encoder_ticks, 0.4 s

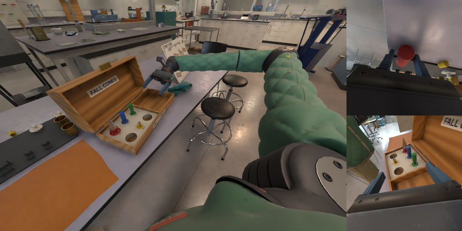R joints 101 61 -107 105 164 -70 -92, 673 -207 143, -41 84 -36, 90 43 0, 110. L joints 107 56 -125 67 126 -104 32, 780 600 21, -52 -26 -82, 45 -90 0, 52. Torso joints 450. Base. Head -29 43. Camera 134 -39 464, 64 -35 -68, -48 -88 1
3197,2737,832,3242,3910,1247,1001,110,3262,2680,624,2814,3483,868,2418,52,450,0,0,2048,1721,2533

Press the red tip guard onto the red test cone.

3197,2737,832,3242,3910,1247,1001,110,3261,2679,624,2813,3481,866,2412,12,450,0,0,2048,1721,2533
